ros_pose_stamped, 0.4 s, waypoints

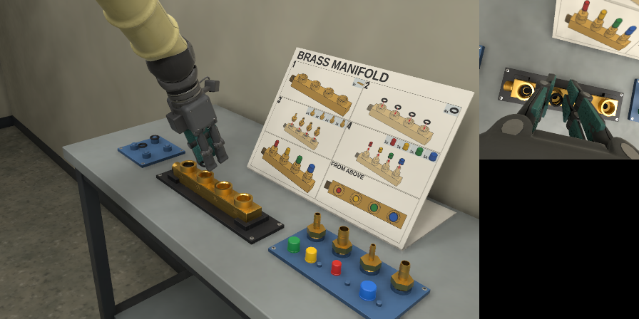R 690 -292 93, 34 -3 -94, -10 -99 -1, 24. Camera 126 -1006 537, 60 66 -45, 74 -67 0
pose: {position: {x: 0.6897, y: -0.2919, z: 0.0927}, orientation: {x: 0.983, y: -0.050, z: 0.174, w: 0.006}}
gripper: {position: 0.0237}

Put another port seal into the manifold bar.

pose: {position: {x: 0.6906, y: -0.2900, z: 0.0824}, orientation: {x: 0.984, y: -0.046, z: 0.174, w: 0.007}}
gripper: {position: 0.0208}
